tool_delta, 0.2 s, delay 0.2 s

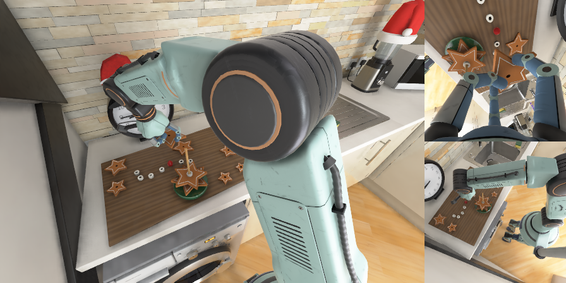R -169 416 455, 10 95 30, 30 -32 90, 48, tips 0 13 123, 37 18 147, -37 18 148. Base. Camera 1539, 0 68 74, 100 0 0

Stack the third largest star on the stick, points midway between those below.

R456495461500487532485t500500500i489497498m512498498 B500500500
